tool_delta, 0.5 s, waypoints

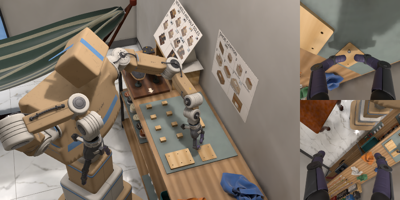R -181 1119 752, 0 100 0, 51 0 86, 126, tips 0 -74 146, 0 74 147. L 294 1579 1200, 27 95 -14, 45 0 89, 17, tips 0 17 130, 0 -17 130. Base. Camera 1619, 1 72 70, 100 -1 0

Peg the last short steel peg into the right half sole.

R501501500500500500500i500500500 L495497503500499500501t500500500i500500500 B500500500
